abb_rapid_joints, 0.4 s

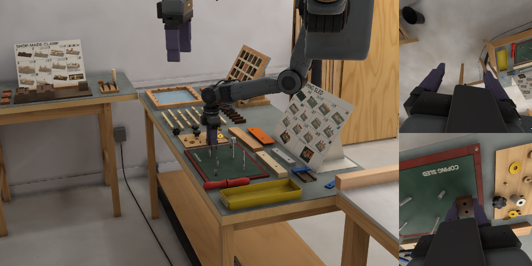R joints 11 4 16 67 -5 -79 -41, 470 -374 61, 0 0 -100, 49 -87 0, 35. L joints 0 135 4 111 -74 43 119, 371 466 632, 0 0 -100, 0 -100 0, 94. Torso joints 782. Base. Camera 62 1597 883, 21 -91 -36, -98 -22 -2
T_ROB_R: MoveAbsJ [11.1,4.3,15.9,67.2,-5.0,-78.9,-41.0], vmax, fine, tool0;
T_ROB_R: g_MoveTo 35.1;
T_ROB_L: MoveAbsJ [0.2,134.9,4.0,111.1,-73.8,42.6,119.1], vmax, fine, tool0;
T_ROB_L: g_MoveTo 94.0;
Set_torso [781.8];
Set_base [0.0,0.0,0.0];

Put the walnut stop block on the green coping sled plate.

T_ROB_R: MoveAbsJ [11.1,5.0,17.3,64.9,-5.8,-76.8,-41.8], vmax, fine, tool0;
T_ROB_R: g_MoveTo 25.1;
